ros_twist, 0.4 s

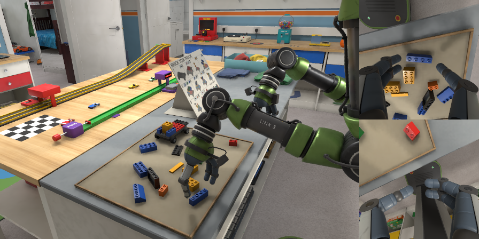R 302 2 119, 0 0 -100, -14 -99 0, 21, tips 0 -19 129, 12 18 131, -12 18 131. L 322 332 59, 1 0 -100, 9 100 0, 72, tips 0 45 145, 12 -44 147, -12 -44 147. Base. Camera -46 802 533, 62 -67 -41, -74 -67 -3

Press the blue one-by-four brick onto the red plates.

right_twist: {linear: {x: 0.000, y: 0.000, z: 0.000}, angular: {x: 0.00, y: 0.00, z: 0.00}}
right_gripper: {position: 0.021}
right_thumb: {thumb_x: 0.000, thumb_y: 0.000, thumb_z: 0.000}
right_index: {index_x: 0.000, index_y: 0.000, index_z: 0.000}
right_middle: {middle_x: 0.000, middle_y: 0.000, middle_z: 0.000}
left_twist: {linear: {x: 0.000, y: 0.001, z: -0.024}, angular: {x: 0.00, y: 0.00, z: 0.00}}
left_gripper: {position: 0.072}
left_thumb: {thumb_x: 0.000, thumb_y: 0.000, thumb_z: 0.000}
left_index: {index_x: 0.000, index_y: 0.000, index_z: 0.000}
left_middle: {middle_x: 0.000, middle_y: 0.000, middle_z: 0.000}
cmd_vel: {linear: {x: 0.000, y: 0.000}, angular: {z: 0.000}}
